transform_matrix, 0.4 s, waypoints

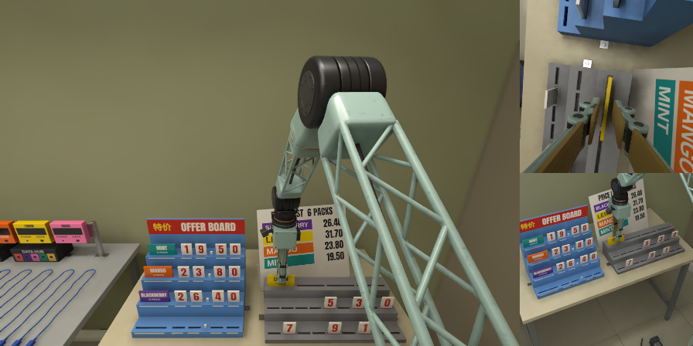R 821 124 154, -1 1 -100, 100 0 -1, 24. Base. Camera 73 210 857, 94 0 -34, 0 -100 0
matrix: -0.002 1.000 -0.007 0.821 1.000 0.002 0.010 0.124 0.010 -0.007 -1.000 0.154; gripper: 0.024
base: 0.000 0.000 0.000

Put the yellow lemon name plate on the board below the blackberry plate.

matrix: -0.003 1.000 0.001 0.820 1.000 0.003 0.004 0.125 0.004 0.001 -1.000 0.149
